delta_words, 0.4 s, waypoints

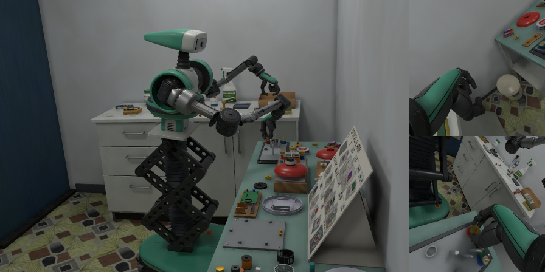R 278 603 2005, 0 100 0, -43 -1 90, 19, tips 16 31 125, 24 64 125, 6 67 125, -10 40 66, -21 39 59. L 339 456 2307, 0 100 0, -95 0 32, 12, tips 18 -28 106, 18 -66 108, 6 -43 74, -9 -40 66, -22 -39 59. Base. Camera 648, -2 28 96, 100 7 0

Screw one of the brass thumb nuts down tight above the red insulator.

R left 1 cw 23 close 17t500513496i500498498m500493498r500501495l501500497 L right 0 open 1i500500499m500500500r500500500l500500499 B500500500
